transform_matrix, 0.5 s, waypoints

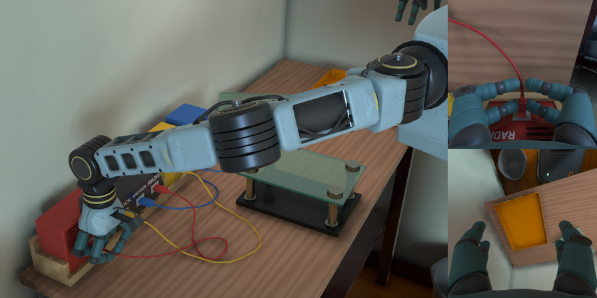R 361 -393 1078, 0 0 -100, 0 100 0, 112, tips 19 -66 131, 19 66 131, -19 66 131, -19 -66 131. L 420 585 815, 0 0 -100, -25 97 0, 6, tips 19 11 109, 19 -11 109, -19 -11 109, -19 11 109. Base. Camera -352 1058 1599, 60 -61 -52, -71 -70 1
right matrix: -1.000 0.001 0.001 0.361 0.001 1.000 0.001 -0.393 -0.001 0.001 -1.000 1.078; gripper: 0.112; thumb: 0.019 -0.066 0.131; index: 0.019 0.066 0.131; middle: -0.019 0.066 0.131; ring: -0.019 -0.066 0.131
left matrix: -0.968 -0.252 -0.004 0.420 -0.252 0.968 0.000 0.585 0.004 0.001 -1.000 0.815; gripper: 0.006; thumb: 0.019 0.011 0.109; index: 0.019 -0.011 0.109; middle: -0.019 -0.011 0.109; ring: -0.019 0.011 0.109
base: 0.000 0.000 0.000

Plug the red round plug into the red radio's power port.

right matrix: -1.000 0.001 -0.001 0.361 0.001 1.000 0.001 -0.393 0.001 0.001 -1.000 1.078
left matrix: -0.967 -0.253 -0.007 0.426 -0.253 0.967 -0.002 0.587 0.007 -0.001 -1.000 0.815; middle: -0.019 0.007 0.094; ring: -0.019 -0.006 0.095
